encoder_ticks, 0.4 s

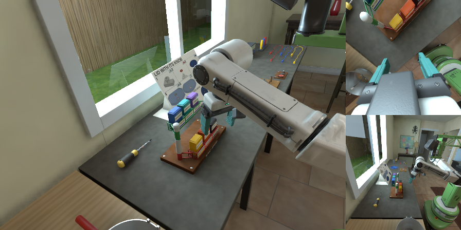R joints -107 75 79 117 -85 -95 17, 610 267 244, 19 -9 -98, -42 -91 0, 80. Torso joints 460. Base. Camera 342 707 622, 61 -58 -54, -73 -67 -10
827,2898,2945,3384,1082,965,2242,80,460,0,0,2048

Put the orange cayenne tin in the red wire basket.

done
